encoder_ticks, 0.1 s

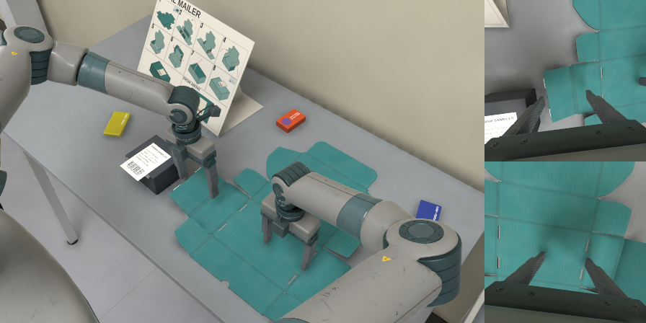R joints 83 16 -114 90 82 -64 77, 588 -45 23, 0 0 -100, 1 -100 0, 102. L joints 80 45 -106 100 82 -65 58, 586 247 48, 0 -9 -100, 1 -100 9, 104. Torso joints 782. Base. Camera 70 -372 1038, 49 44 -75, 66 -75 -1
2993,2235,752,3077,2983,1315,2920,102,2963,2557,845,3187,2977,1310,2703,104,782,0,0,2048

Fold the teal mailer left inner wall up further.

2974,2230,748,3060,2969,1326,2917,102,2941,2548,841,3168,2962,1328,2699,104,782,0,0,2048
